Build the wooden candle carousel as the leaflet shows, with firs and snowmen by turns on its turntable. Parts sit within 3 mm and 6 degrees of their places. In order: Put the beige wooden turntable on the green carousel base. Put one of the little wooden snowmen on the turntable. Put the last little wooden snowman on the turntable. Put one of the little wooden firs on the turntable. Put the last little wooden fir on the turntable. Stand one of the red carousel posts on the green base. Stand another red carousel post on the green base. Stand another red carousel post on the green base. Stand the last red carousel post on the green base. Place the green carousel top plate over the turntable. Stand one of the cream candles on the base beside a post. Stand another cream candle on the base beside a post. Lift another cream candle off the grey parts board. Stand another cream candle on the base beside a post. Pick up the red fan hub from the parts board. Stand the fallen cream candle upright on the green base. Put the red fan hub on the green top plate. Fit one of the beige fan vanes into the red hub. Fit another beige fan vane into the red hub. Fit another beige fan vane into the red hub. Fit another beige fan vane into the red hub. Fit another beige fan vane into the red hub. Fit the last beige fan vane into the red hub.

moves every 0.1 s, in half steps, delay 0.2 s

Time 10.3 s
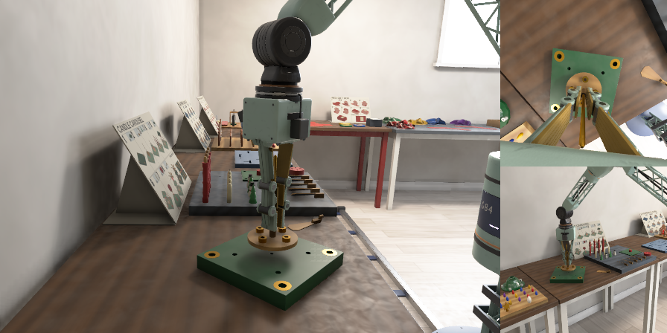C513 R513570429500600500565500576013e595408464

R500510500
R500510498
R502510500
R500510500
R500510500
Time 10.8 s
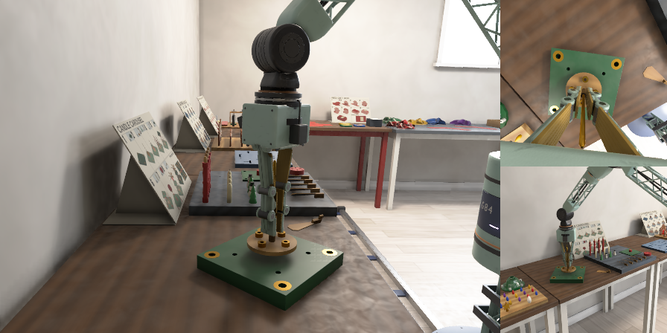C513 R513573429500600500565500576013e594410464

R500510500
R500510500
R500510500
R500510500
R500508500
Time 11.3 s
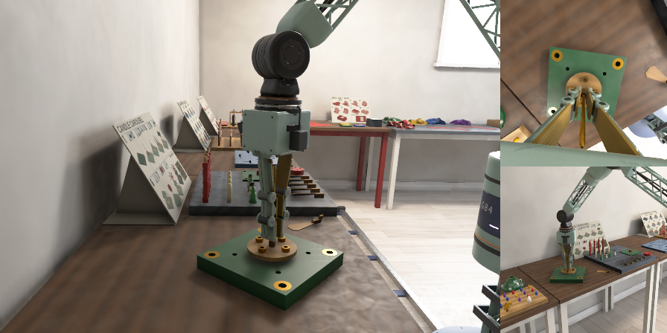C513 R513575429500600500565500576013e593411464

hold
R500500500
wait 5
R500500500500500500520
hold
hold
hold
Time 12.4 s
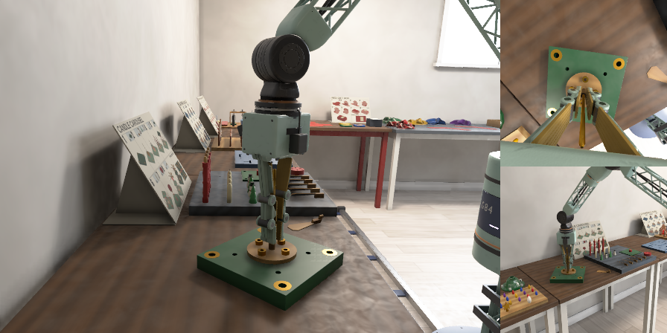C513 R513576429500600500565500576013e593411463

hold
hold
R500496500
R500486500
R500470500
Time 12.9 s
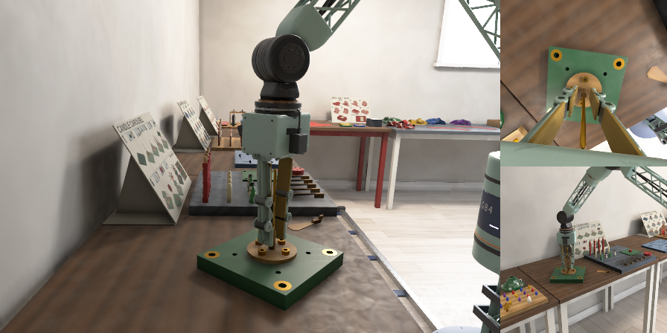C513 R513576429500600500565500576033e593411463

R500454500500498500500
R495448509
R483452528500494500500
R469464551500490498500
R459474573500486498500
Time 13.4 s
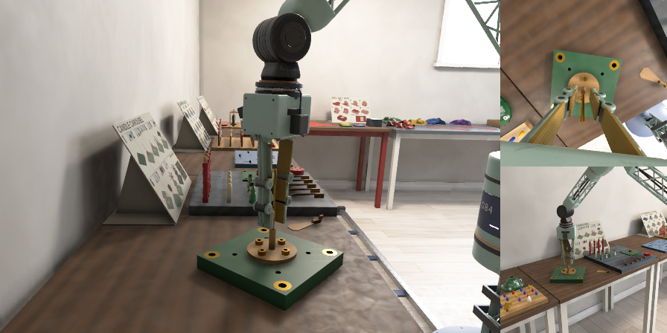C513 R513566430499600499564501577033e596406465

R453480589500482500500
R452486597500480500500
R456492599502478500500
R460496601502476500500
R471496604502474502500
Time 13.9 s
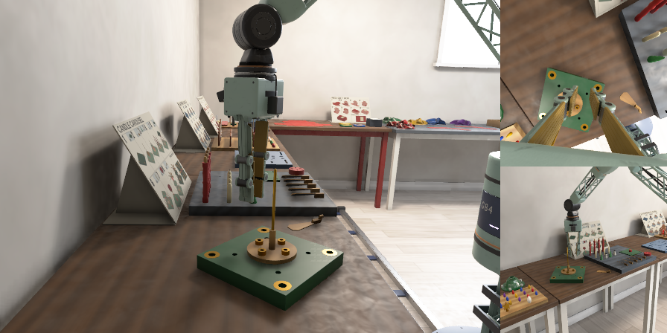C513 R500560455500600499549501587033e592406481

R477498607502474502500
R485498606502474502500
R493502607502474500500
R505502608502474500500
R513502607502474502500
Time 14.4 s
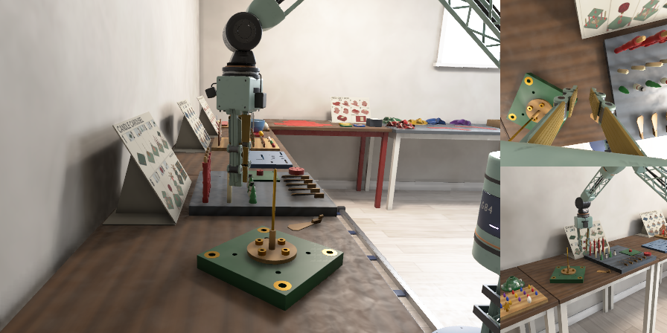C513 R495560483500600499526501597033e589405497

R517504607504474502500
R523506604504478500500
R526512600502480500500
R530516593502484500500
R528524578504486500500
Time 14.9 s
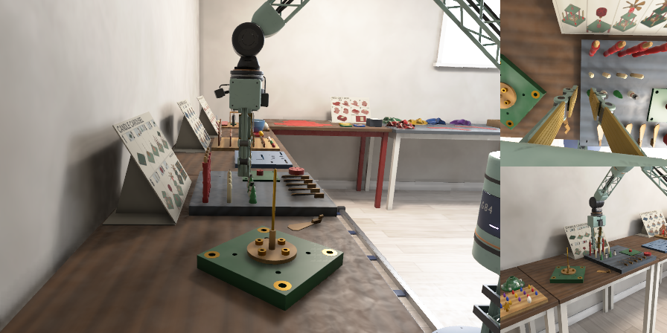C513 R500561511500600499503501600033e591401513

R520536554504490500500
R513546533
R503552514502498500500
R500556502
R502554500
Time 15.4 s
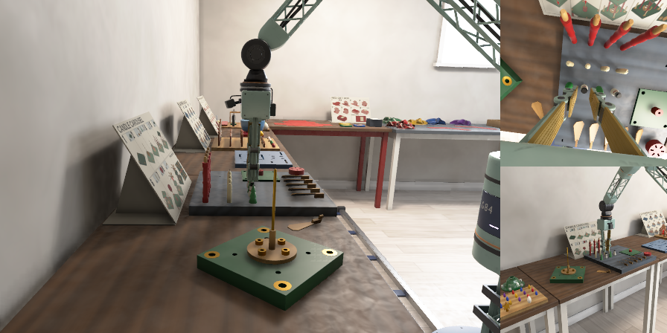C513 R505571524500600499495501600033e589404521

R500546500502500500500
R500532500
R500518498
R502506500
hold
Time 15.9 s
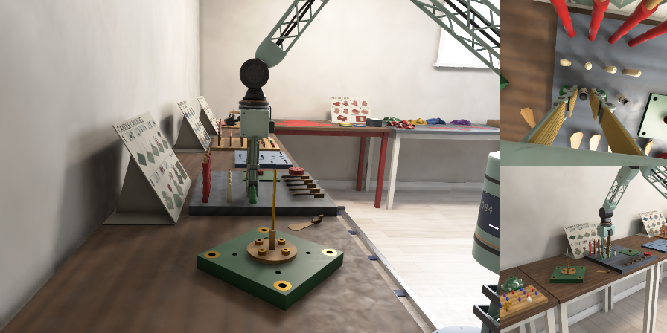C513 R505582524500600500495500600033e584410521

hold
hold
R500500498500500500481
hold
hold
hold
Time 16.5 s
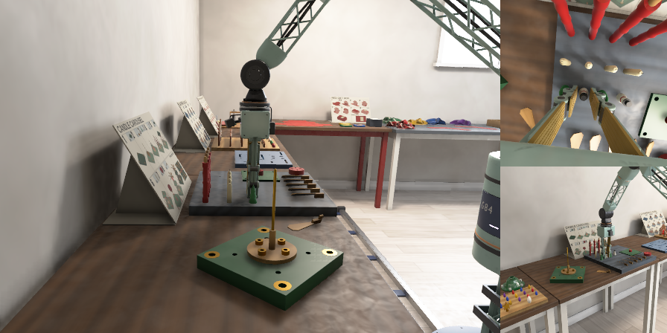C513 R505582524500600500495500600033e584410521

hold
hold
R500496500
R498484500
R500464500
R504440496500502500500
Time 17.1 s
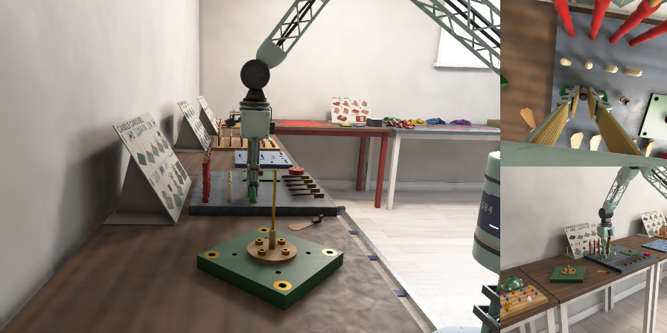C513 R505582524500600500495500600022e584410521

R512426485500504500500
R524422463500506498500
R536430442500506498500
R548446423500508498500
R553464408500510498500
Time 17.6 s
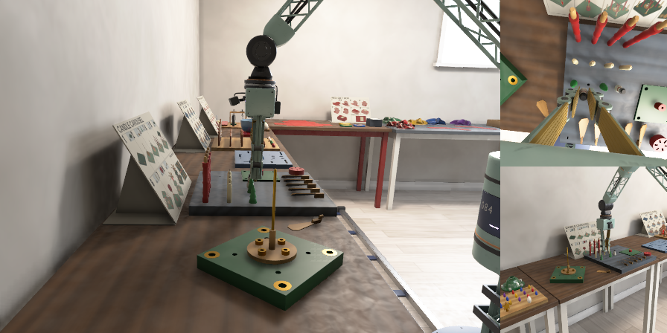C513 R509563517499600500499500600022e595396516

R552480402500510496500
R548490399500510496500
R541498395498510496500
R535502392498510496500
R529506390498512496500
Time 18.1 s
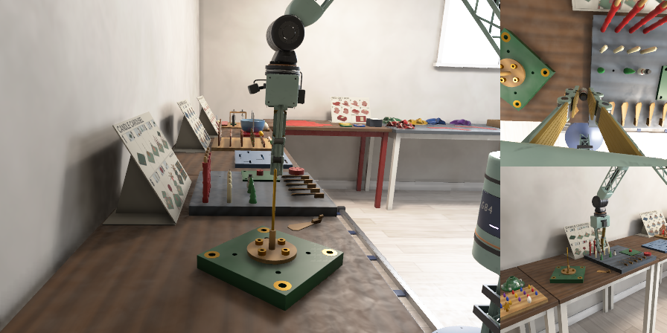C513 R522557491498600501509499600022e605388501

R521508389498512498500
R513512388496510498500
R504514387496510498500
R496516388496510500500
R488516387496510500500
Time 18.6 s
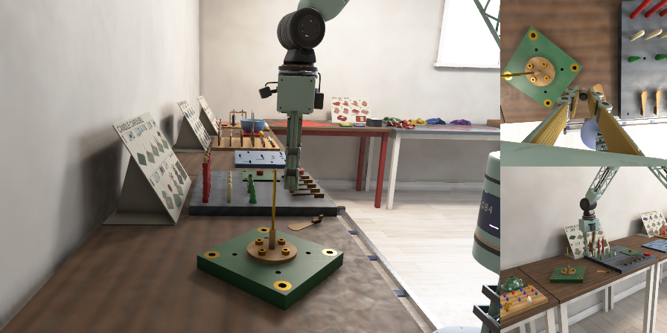C513 R527559461500600502519499598022e606390483

R483520389496510500500
R479524394496508500500
R478526400496506500500
R477530416496506502500
R484536439
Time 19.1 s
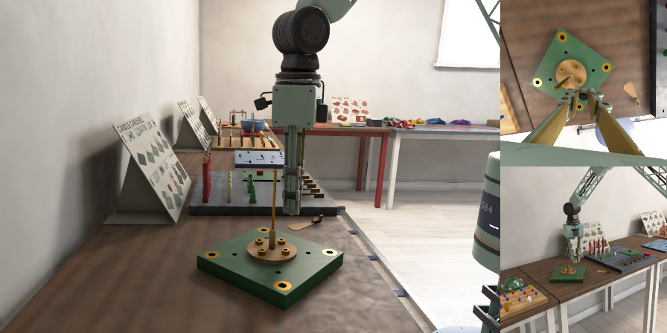C513 R524564435501600501527498596022e603398469

R488538463496502502500
R492530483
R498520496
hold
hold
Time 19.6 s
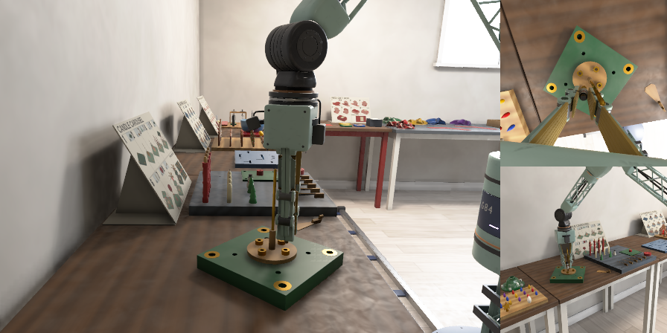C513 R520572423501600500529499596022e598407460

hold
R498502500500502502500
R498506502498502504500
R500508502498500504500
R500508500
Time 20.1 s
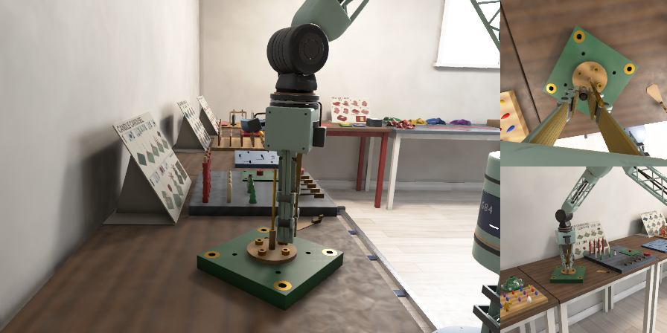C513 R520573423499600500530501595022e598407460

R500510500
R500510500
R500510500
R500508500
R500510500
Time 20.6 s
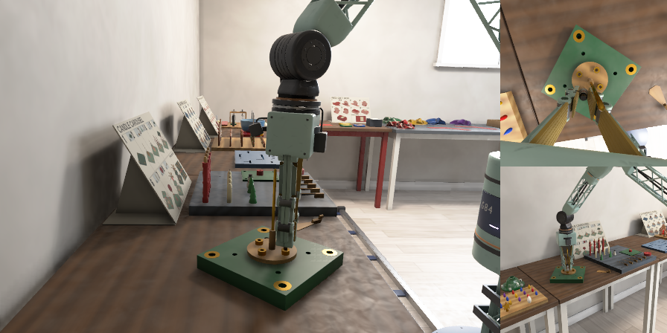C513 R520575423498600499530501595022e598408460

R500510500
R500508500
hold
R498502500500500502500
hold
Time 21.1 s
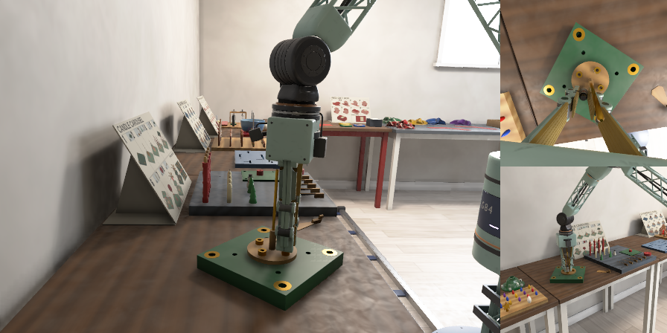C513 R520577423498600499530501595022e597409460

hold
R500502502500500500510
hold
hold
hold
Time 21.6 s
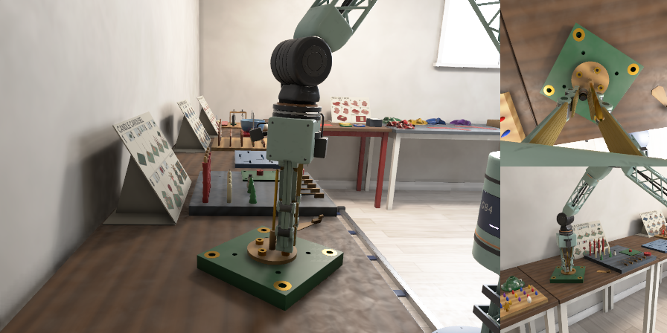C513 R520578424497600499530502595032e597409460

R498494500
R498484500
R500470500
R502456500
R502448502
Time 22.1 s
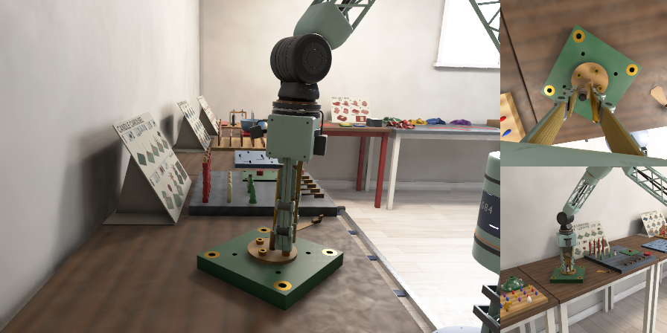C513 R520575424497600499530502595033e598408460

R503444506
R508448517
R520462540500498498500
R531472565500496498500
R539482584500494498500
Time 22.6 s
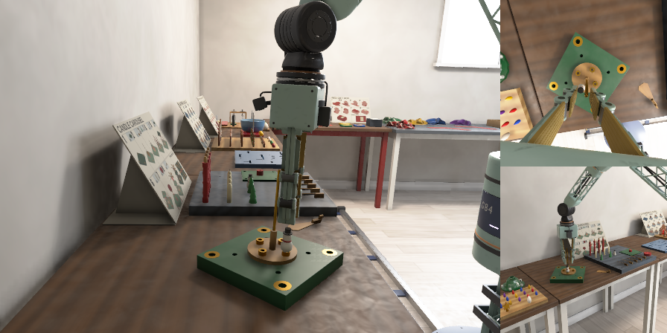C513 R522561428497600499529502596033e605398465

R542486596500494498500
R541490600502494498500
R537494603504492498500
R533498603504492496500
R527498606504492496500
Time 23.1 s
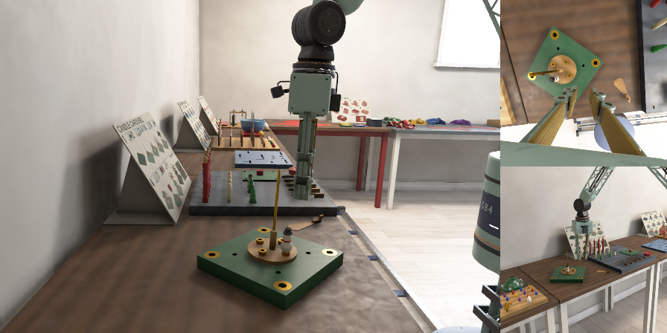C513 R532558450496600498524503597033e610388477

R521498606504492496500
R515500607504492498500
R505500608504490498500
R497502609504490498500
R487504608504490498500
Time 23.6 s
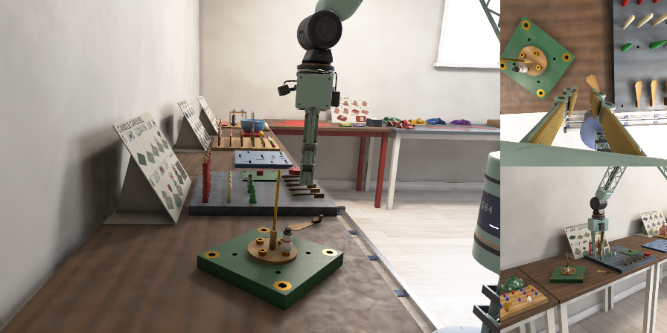C513 R538557481498600498515502599033e613381496

R479506607504492498500
R469506604504492498500
R458506603504492500500
R454506599504490500500
R448506596504492502500
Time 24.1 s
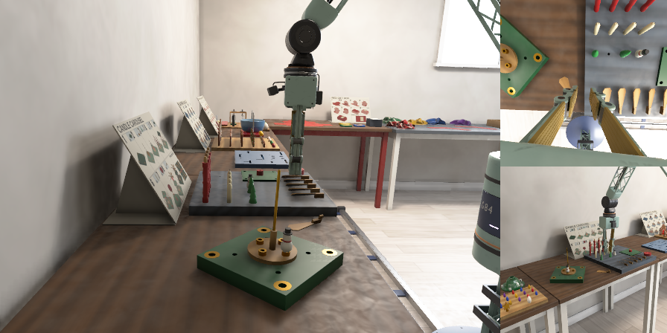C513 R532559509500600498507502600033e608384513

R441510593504492502500
R437510589504492502500
R435512587504494502500
R432516583504494502500
R437520575504494502500
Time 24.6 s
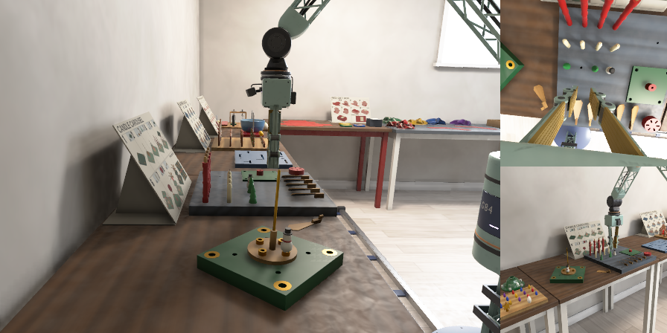C513 R518560532500600498500502600033e601390524

R444526562
R458534545504498504500
R471544529
R485552514502498504500
R494556503
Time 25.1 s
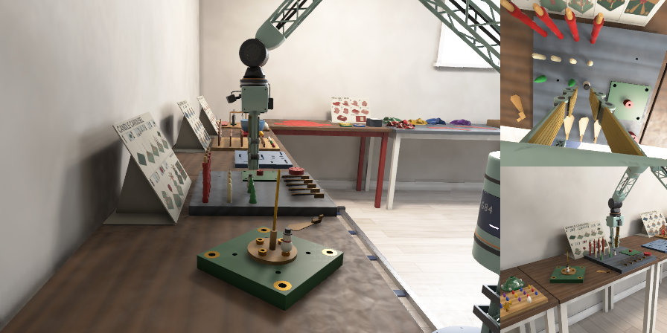C513 R504568549502600499496501600033e589405535

R500554498
R500546498
R500532498
R500520498
hold
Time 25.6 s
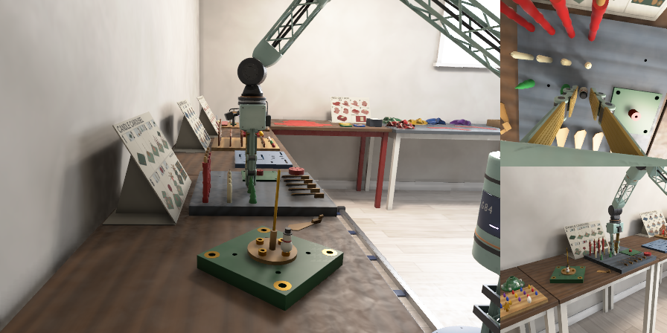C513 R504581549501600500495501600033e584412536

hold
hold
R500500500500500500482
hold
hold
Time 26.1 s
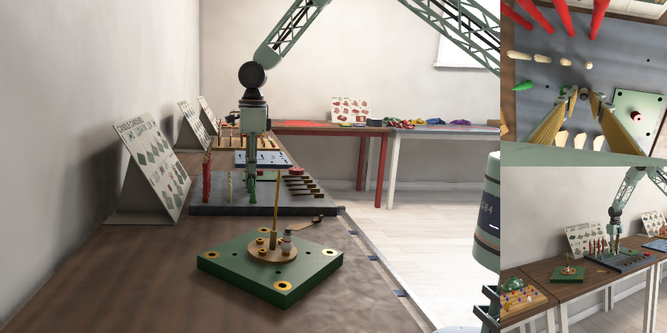C513 R504582549500600500495500600033e584412536

hold
hold
hold
R500496500
R500484500500500500490
R500466498
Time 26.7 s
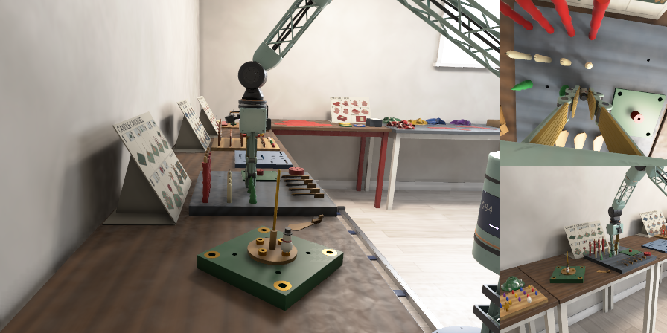C513 R504582549500600500495500600022e584412536

R499444494500502500500
R500430484500504500500
R502422462500504498500
R503430435500506498500
R503446413502508498500
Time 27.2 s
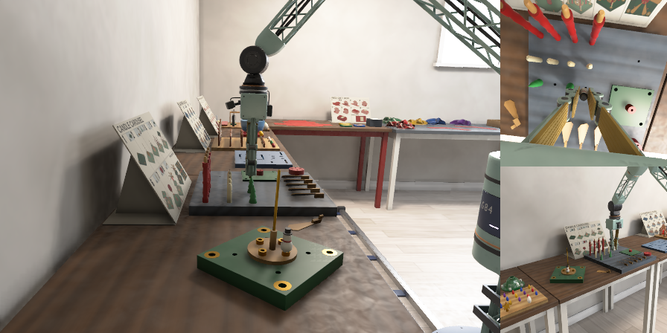C513 R504567545499600500497500600022e591403533

R504462399500508498500
R503478391498508498500
R503488389498508498500
R503494389498510500500
R503500391498510500500
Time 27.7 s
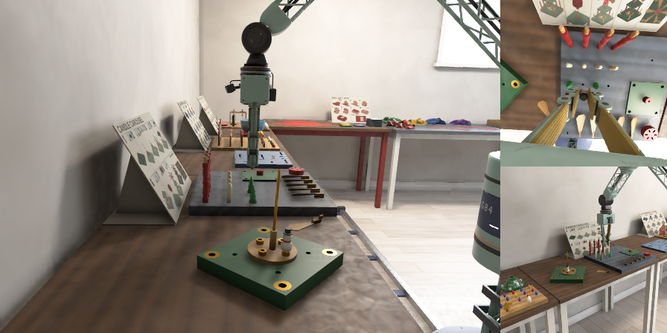C513 R505557519500600501505499600022e595396517

R505502391496510500500
R503504389496510500500
R503506389498510500500
R503508391498510500500
R505510391496510500500
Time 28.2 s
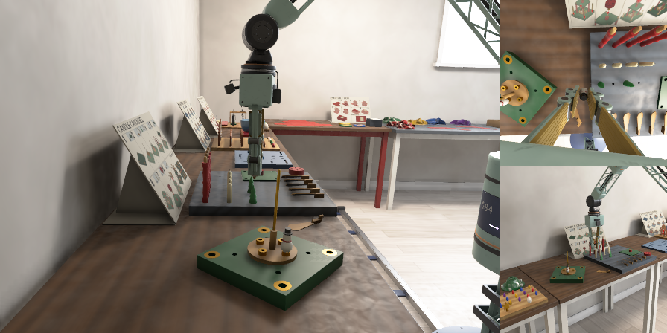C513 R506558489499600501515499599022e595397500

R505512391496510500500
R505514389496508500500
R503516391498508500500
R505516391498508500500
R503520395498508500500
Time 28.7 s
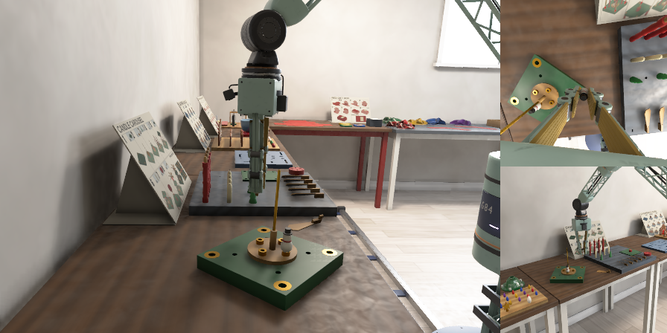C513 R507561460500600501524499597022e595402483

R502526403496506500500
R504530419496504502500
R504534441496502502500
R502534464496502502500
R498528484
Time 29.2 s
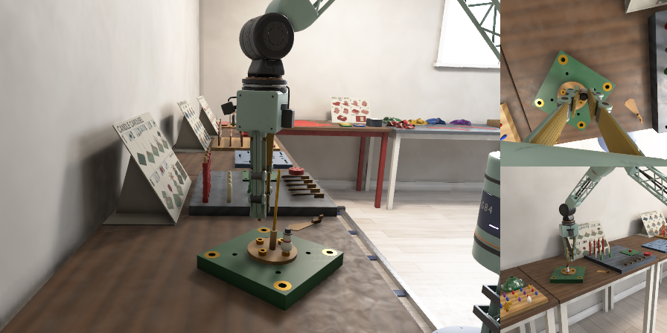C513 R508568436500600501529499596022e593409468

R500516498
hold
hold
R500500500
hold
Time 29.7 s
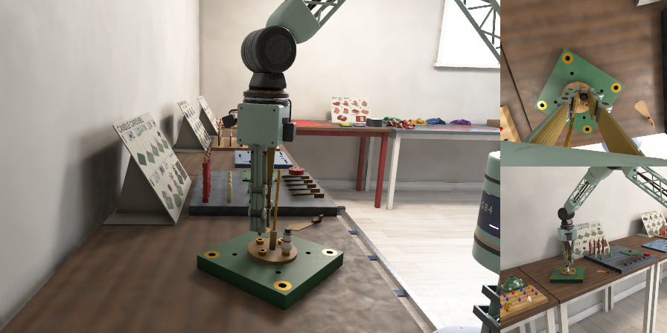C513 R507572434499600499529501596022e592411467

hold
hold
R502504498504500502500
R504506496509500505500
R504508496
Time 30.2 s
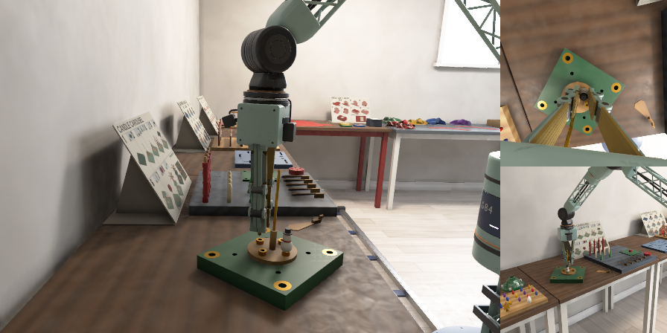C513 R507572434499600500529500596022e592411467

R502508500
R500510500
R500510500
R498508500
R498508500
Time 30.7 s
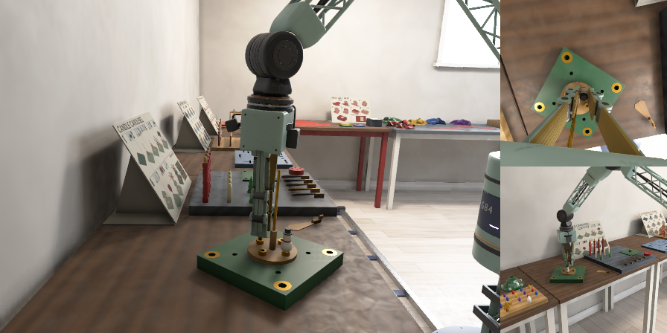C513 R508575434497600503529498596022e592412465

R500508500
R500508500
hold
R500502500
hold
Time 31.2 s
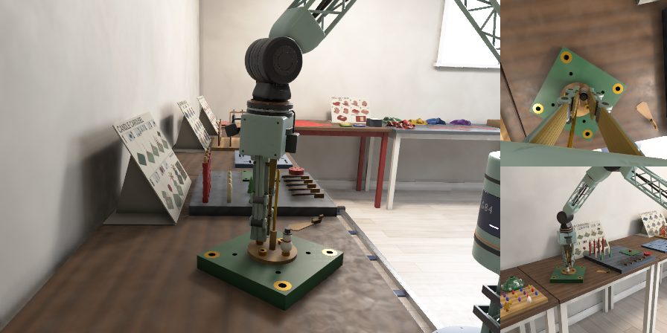C513 R508577434497600503529498596022e591413464

hold
hold
R500500500500500500511
hold
hold
hold
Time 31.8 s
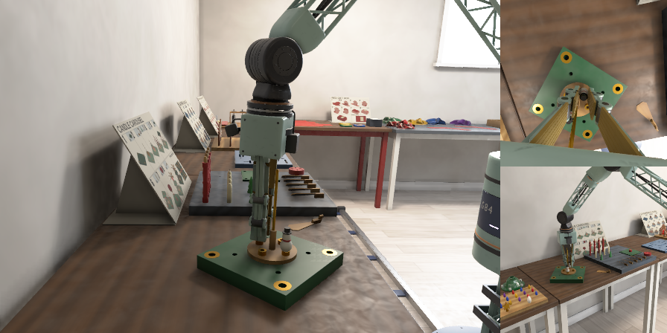C513 R508577434497600503529498596022e591413464

hold
hold
R500496500
R500486500
R500470500
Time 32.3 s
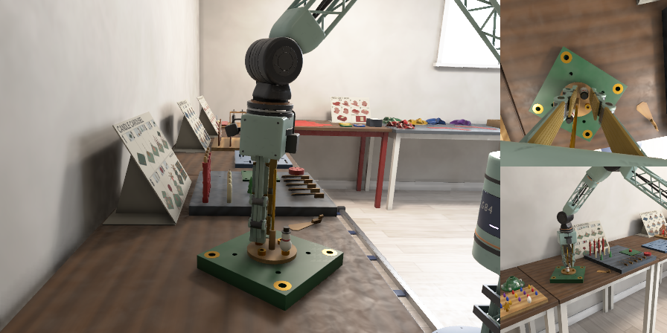C513 R508577434497600503529498596033e591413464

R500454500
R500446500
R500442504
R500446518500498498500
R499456544500496498500
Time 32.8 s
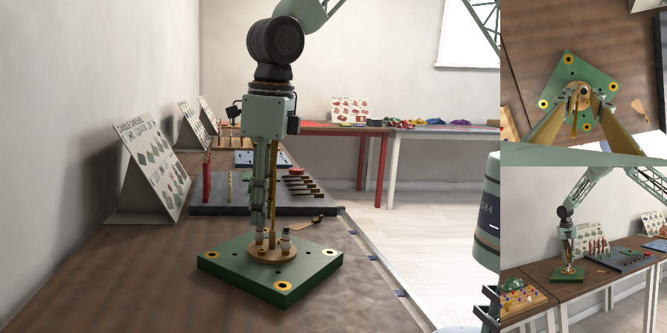C513 R508565434496600503529498596033e596406467

R495470573500492498500
R496480595500490498500
R497490605500488498500
R497494611500486498500
R495498611500484496500
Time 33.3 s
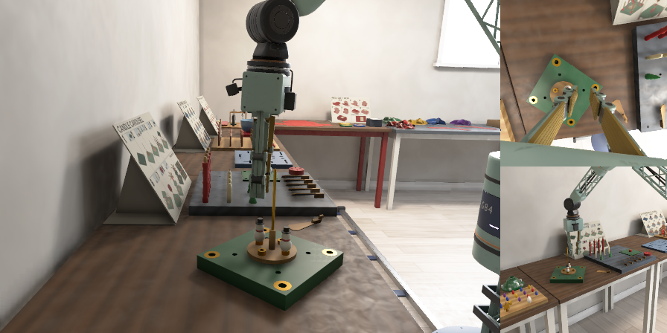C513 R507557454497600502522499598033e598399479

R495500611500484496500
R495504611500486498500
R497506611502486498500
R495508609502486498500
R495512607502486498500
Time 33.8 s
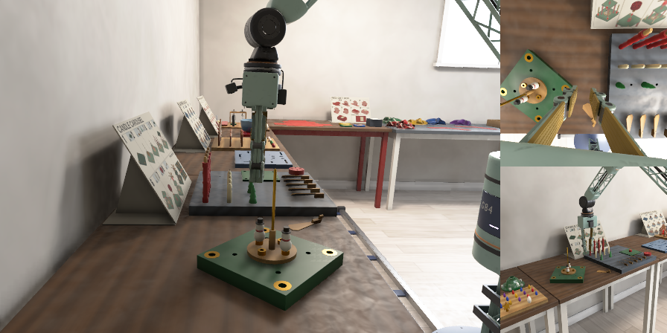C513 R506557484498600500507500600033e596396497

R497516603502488498500
R497524591502490498500
R499532572502492500500
R499544546
R500556522504498500500
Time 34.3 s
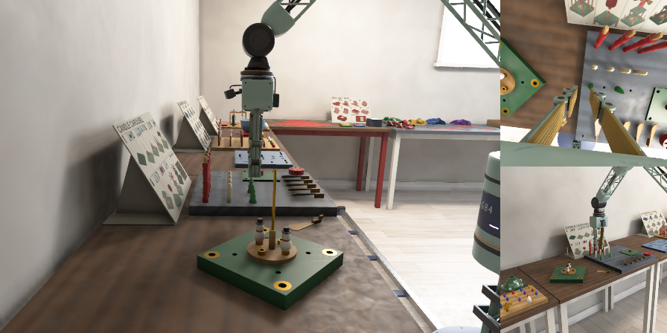C513 R505563509500600498496502600033e593399512

R499560506
R500556500
R500554498
R502548498
R500534500500500502500
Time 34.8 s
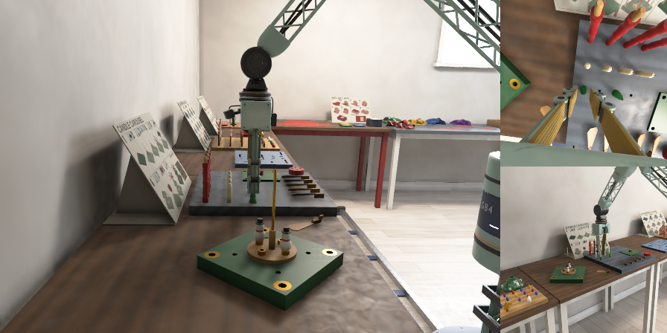C513 R505578512501600500496500600033e586407513

R500516500
R500506500
hold
hold
hold
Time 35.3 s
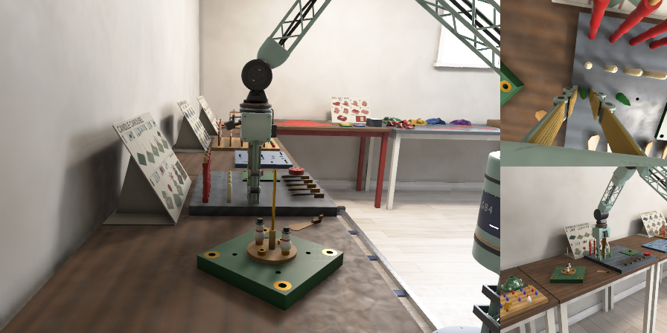C513 R505583512500600500496500600033e584410513

R500498500500500500481
hold
R500500498
hold
hold
hold
